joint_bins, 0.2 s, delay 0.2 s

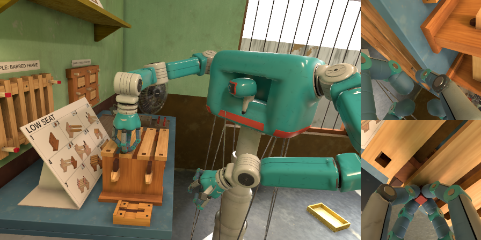R joints 75 22 -62 55 -106 91 85, 570 -118 187, 0 -2 -100, -77 64 -1, 8, tips 0 -11 122, 11 0 122, 0 11 122, -10 0 122. L joints 47 46 -75 100 -106 27 26, 432 69 79, 20 -71 -68, 81 -27 52, 6, tips 0 0 123, 19 0 91, 0 -19 91, -19 0 91. Torso joints 592. Base. Camera 866 456 505, -64 -70 -31, -76 65 10

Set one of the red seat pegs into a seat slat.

132 133 130 135 131 134 131 28 128 128 128 128 128 128 128 128 128 128 128 128 128 128 128 128 128 128 128 11 128 128 128 128 128 128 128 128 128 128 128 128 128 128 128 128
